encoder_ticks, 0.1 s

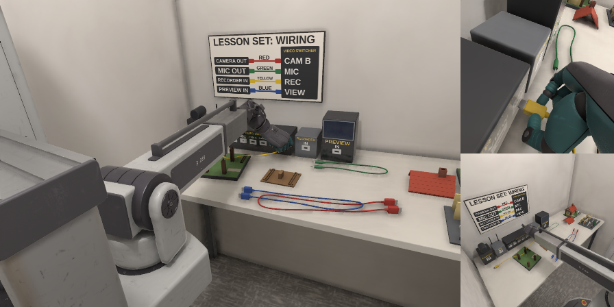R joints -11 87 174 -37 -70 109, 799 38 38, 39 12 -91, 14 -99 -7, 0, tips 18 34 105, 18 60 105, 7 33 70, -8 29 64, -17 31 56. Torso joints 580. Base. Camera -276 -492 596, 73 54 -43, 56 -82 -8
1926,3035,174,1630,1250,3291,0,18,34,105,18,60,105,7,33,70,-8,29,64,-17,31,56,580,0,0,2048

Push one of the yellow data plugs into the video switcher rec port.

1926,3035,180,1630,1251,3292,0,18,42,100,20,52,100,7,33,70,-8,29,63,-17,31,57,580,0,0,2048
